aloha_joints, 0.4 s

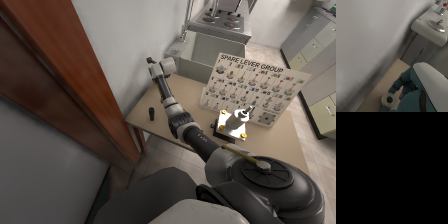R joints 54 8 66 -7 -71 41, 717 -334 23, 19 18 -97, 77 -64 3, 12, tips 15 28 125, 15 67 126, 6 43 74, -10 40 66, -21 39 60. Torso joints 210. Base. Head -29 46. Camera 143 -42 532, 48 -33 -81, -47 -88 8
[0.937, 0.143, 1.149, -0.114, -1.234, 0.714, 0.13, 0.015, 0.028, 0.125, 0.015, 0.067, 0.126, 0.006, 0.043, 0.074, -0.010, 0.040, 0.066, -0.021, 0.039, 0.060, 0.210, 0.000, 0.000, 0.000, -0.499, 0.800]

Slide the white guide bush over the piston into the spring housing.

[0.945, 0.156, 1.203, -0.081, -1.291, 0.677, 0.00, 0.015, 0.037, 0.122, 0.017, 0.058, 0.123, 0.007, 0.044, 0.069, -0.010, 0.040, 0.060, -0.021, 0.039, 0.055, 0.210, 0.000, 0.000, 0.000, -0.498, 0.800]
